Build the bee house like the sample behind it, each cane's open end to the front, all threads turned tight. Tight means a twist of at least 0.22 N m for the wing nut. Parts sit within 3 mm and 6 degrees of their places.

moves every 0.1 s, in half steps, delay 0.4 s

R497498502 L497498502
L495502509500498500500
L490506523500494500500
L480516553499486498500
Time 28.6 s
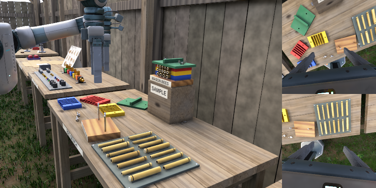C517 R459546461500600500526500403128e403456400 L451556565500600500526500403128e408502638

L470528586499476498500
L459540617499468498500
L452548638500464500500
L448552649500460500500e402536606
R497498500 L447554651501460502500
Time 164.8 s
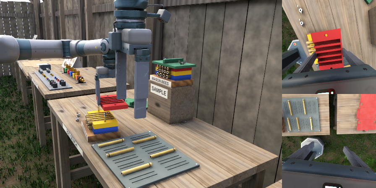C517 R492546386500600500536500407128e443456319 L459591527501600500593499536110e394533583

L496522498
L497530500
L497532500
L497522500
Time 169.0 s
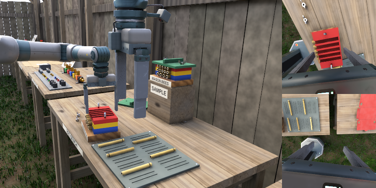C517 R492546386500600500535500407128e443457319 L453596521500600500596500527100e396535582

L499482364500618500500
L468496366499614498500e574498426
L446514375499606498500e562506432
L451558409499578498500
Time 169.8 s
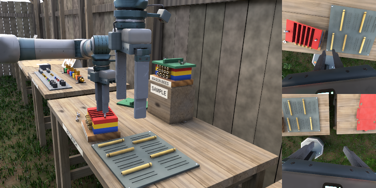C517 R492546385500600500536500407128e443457319 L457588482500600500562500422028e425532558

L497576500
L497544500
hold
hold
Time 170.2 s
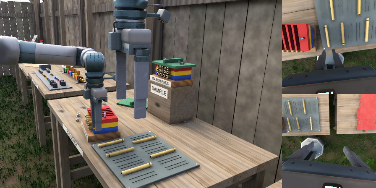C517 R492546386500600500536500407128e443457319 L454607478500600500551500414028e424545556

hold
hold
L500504503
L500514503
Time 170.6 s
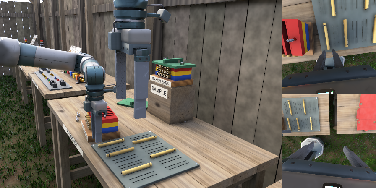C517 R492546385500600500536500407128e443457319 L454615477500600500551500414028e423548556

L500526503
L500534503
L498536501
L497532502
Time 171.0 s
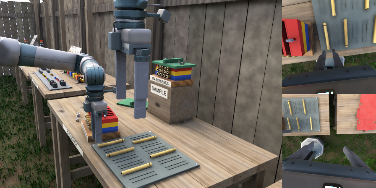C517 R492546385500600500536500407128e443457319 L454616477500600500551500414028e423549556

L498520501
hold
hold
L497500500
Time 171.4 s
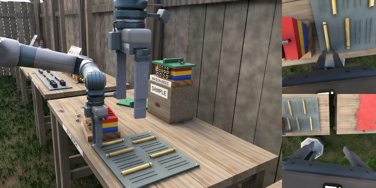C517 R492546385500600500536500407128e443457319 L454621478500600500551500414028e422552556

L497500500500500500480
hold
hold
hold
hold
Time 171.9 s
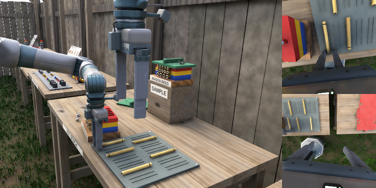C517 R492546385500600500536500407128e443457319 L454623478500600500551500414028e422553556

L498498501499498498495
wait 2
L497498502500500500500
hold
L497496502
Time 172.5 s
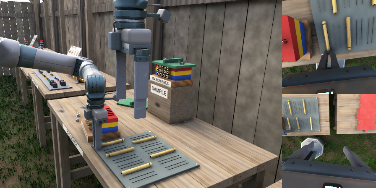C517 R492546385500600500536500407128e443457319 L454623478500600500552500414012e422553556

L498486501
L497466502
L495432506
L490398513500502500500
L485370527
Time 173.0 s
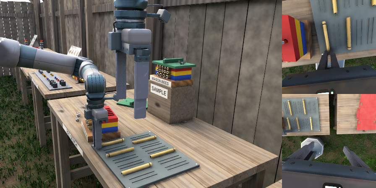C517 R492546385500600500535500407128e443457319 L454623478500600500552500414012e422553556

L477360543498504501500
L466368567500506503500
L454388591500510503500
L442428615501512502500
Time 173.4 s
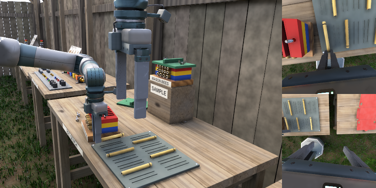C517 R492546385500600500536500407128e443457319 L454612479501600500551500414012e422545558

L434466631500514500500
L429504640500514500500e362496599
L429528640501514502500
L433540632501512502500
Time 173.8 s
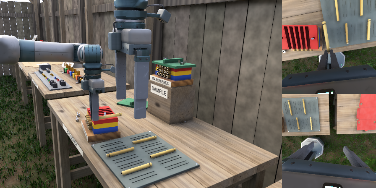C517 R492546385500600500536500407128e443457319 L449591490500600500548500412012e413533569

L437544619501512502500
L449538595
L462528569502506499500
L479514541502504499500
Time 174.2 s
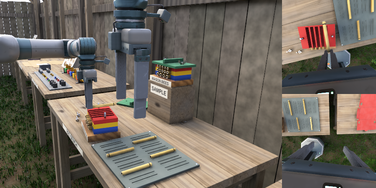C517 R492546386500600500536500407128e443457319 L438592512500600499541499409012e391533585

hold
hold
hold
hold
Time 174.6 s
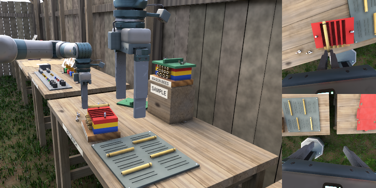C517 R491546386500600500535500407128e443457319 L431598527500600499537499407012e375536591

hold
L497504500
L496508501
L496518501
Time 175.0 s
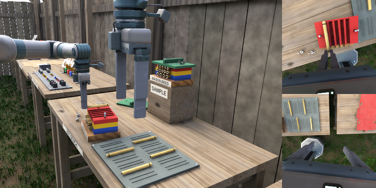C517 R492546386500600500536500407128e443457319 L430598528500600500536500407012e374536592

L497526500
L497530500
L499528498
L499518498
L497510500500500500510
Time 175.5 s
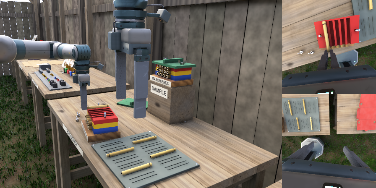C517 R492546386500600500536500407128e443457319 L430601529500600500536500407012e373537592

L497502500500500500509
hold
hold
hold
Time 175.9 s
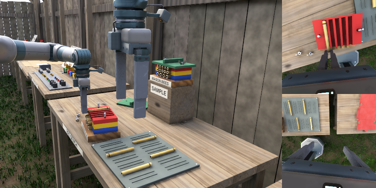C517 R492546386500600500536500407128e443457319 L430604528500600500536500407021e373539592

hold
L500484500
L502466499
L508430494
L518402484500498500507e537450492
L548396463500496500500e574446478
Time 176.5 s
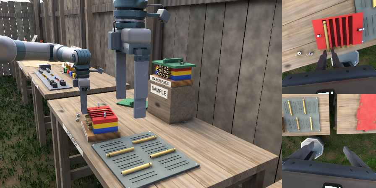C517 R492546386500600500536500407128e443457319 L430604528500600500536500407021e373539592

L580412441500494500500e611454460
Re502504503 L609446421500490500500e639472438
L625472409500490500500
L631500404500488500500
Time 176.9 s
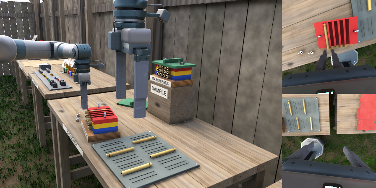C517 R492546386500600500536500407128e443456319 L432594527500600500537500407028e378532591

L629524406500490500500
L625546406499490498500
L621564412500490497500
L615582417500490497500
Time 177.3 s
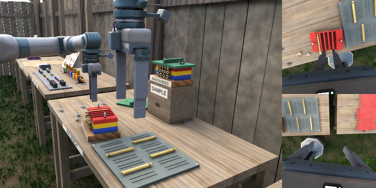C517 R492546386500600500535500407128e443457319 L449585515499600500541500409028e400529580

L607596423500490497500
L598602430500492497500
L585602440500494497500
L566586454
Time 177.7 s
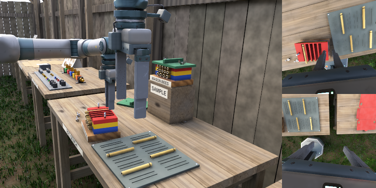C517 R492546385500600500536500407128e443457319 L469592500499600500546500411028e419534564

L544566469500496497500
L525540483
hold
hold
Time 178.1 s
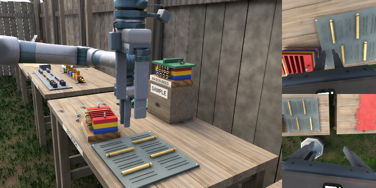C517 R492546385500600500536500407128e443457319 L485607489498600500550501414028e429542550

hold
hold
L500506503499500498500
L501516504
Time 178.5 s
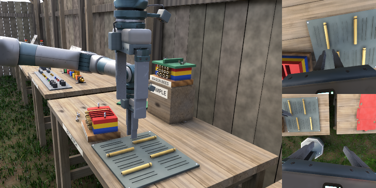C517 R492546385500600500536500407128e443457319 L490614486499600500551501414028e431545547

L501528504
L498534504
L497536502
L497532500
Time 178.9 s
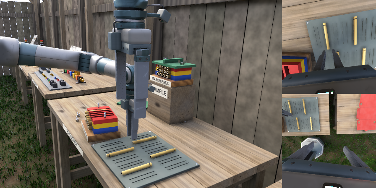C517 R492546385500600500536500407128e443457319 L490615486500600500551500414028e431546547

L497520500
hold
L498502501
hold
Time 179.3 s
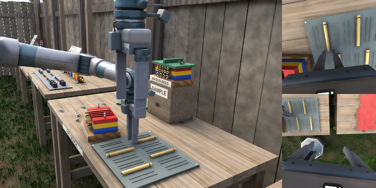C517 R492546385500600500536500407128e443457319 L490621486500600500551500414028e430549547

L498500501500500500480
hold
hold
hold
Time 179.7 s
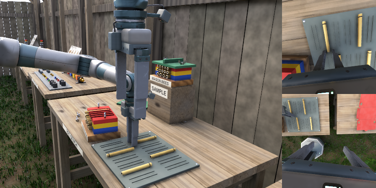C517 R492546385500600500536500407128e443457319 L490622486500600500551500414028e430550547

hold
L498498501500500500496
hold
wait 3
L496484501
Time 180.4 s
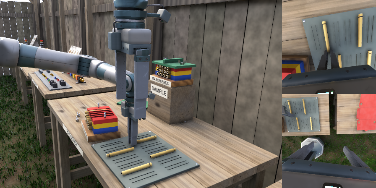C517 R492546385500600500536500407128e443457319 L490623486500600500552500414012e430550546

L491464502
L474430505500502497500
L450404511
L419390517500506500500
L391392523498508501500
L370402527500510503500
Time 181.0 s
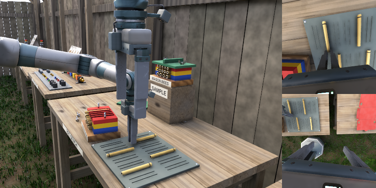C517 R492546385500600500535500407128e443457319 L489618486500600500551500414012e430547548

L357412534500510503500
L350422545500512503500
L351432556500512503500
L359454579500512503500
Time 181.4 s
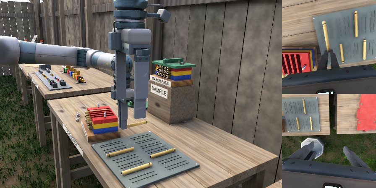C517 R492546385500600500536500407128e443457319 L475601489502600500548499412012e424539558

L373478598500512503500e383482590
L392512609500510503500
L409540605501510502500
L433552584
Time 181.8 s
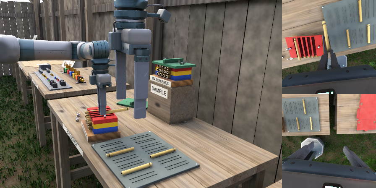C517 R492546385500600500536500407128e443457319 L452590497502600500542499409012e411533572

L454546558501504502500
L473530534501502502500
hold
hold
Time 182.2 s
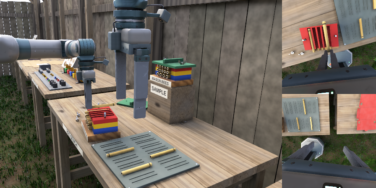C517 R492546386500600500535500407128e443457319 L437594514501600499537499407012e391534585

hold
hold
L500504500
L502510499500502500500
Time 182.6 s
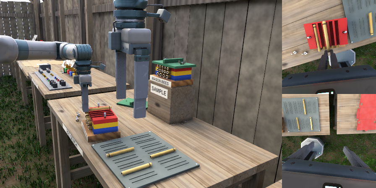C517 R492546386500600500535500407128e443457319 L434598518500600500536500407012e385536587

L502520499
L499528498
L499530498
L497528500
L498518501
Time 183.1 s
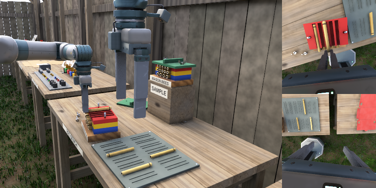C517 R492546386500600500536500407128e443457319 L434599518500600500536500407012e385537587

L497510500500500500510
L497502500500500500509
L497500500
hold
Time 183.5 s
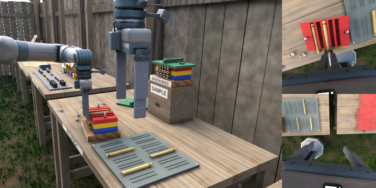C517 R492546386500600500536500407128e443457319 L434604518500600500536500407012e385540587

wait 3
L500484500
L500464500500498500500
L505428496502492499500
L510404490500478500507e527444492
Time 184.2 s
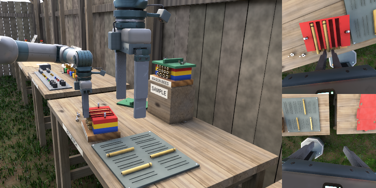C517 R492546386500600500536500407128e443457319 L434605518500600500536500407021e385540587

L530416474500446500500e548452483
L550448459500414500500e570472466
L567480449500390500500e583490457
L573492444500378500500
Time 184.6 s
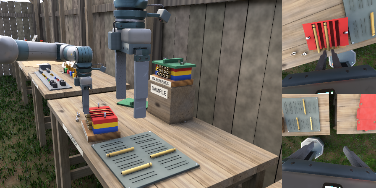C517 R492546386500600500536500407128e443457319 L435596518500600500539500408028e387536587

L575498443500374500500
L575500443499374498500
L575502443499374498500
L575506443499372498500
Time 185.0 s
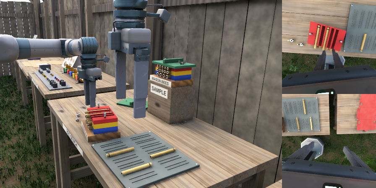C517 R492546386500600500535500407128e443457319 L444590511500600500580500440028e398532581

L576514444500372497500
L576524444500372497500
L576536444500374497500e561518438
L576544444499374498500e557528436
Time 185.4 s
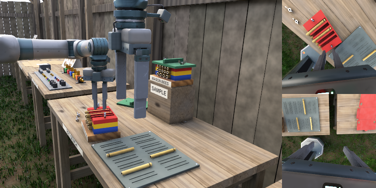C517 R492546386500600500536500407128e443457319 L457590501500600500600500506028e411533572

L573552444499374498500
L573558444499372498500
L573562444500372497500
L574564446500374497500
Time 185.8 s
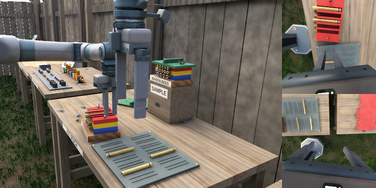C517 R492546385500600500536500407128e443457319 L469595492500600500572500570028e421536562

L571562448500380497500
L566556452500388497500
L554544461500408497500
L538532471500432497500
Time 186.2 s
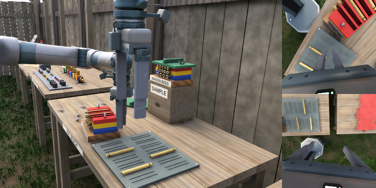C517 R492546385500600500536500407128e443457319 L482605483499600500509500600028e429543550

L521518484499460498500
hold
hold
hold
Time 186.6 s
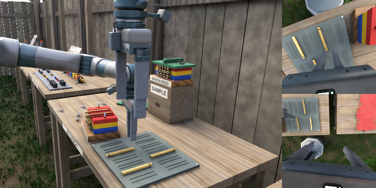C517 R492546385500600500536500407128e443457319 L491613476500600500456500590028e435549539

hold
L497510500
L497520500
L498532501
L498536501
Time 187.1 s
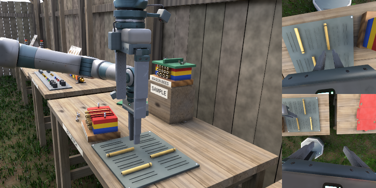C517 R492546385500600500536500407128e443457319 L493614475500600500449500586028e435550538

L498534501
L498528501
L498518501
hold
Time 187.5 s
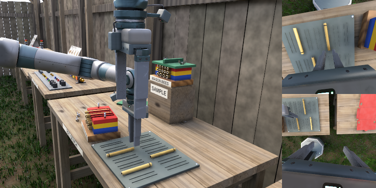C517 R492546385500600500535500407128e443457319 L493618475500600500449500586028e435552537

L497502500
hold
L497498500500500500480
hold
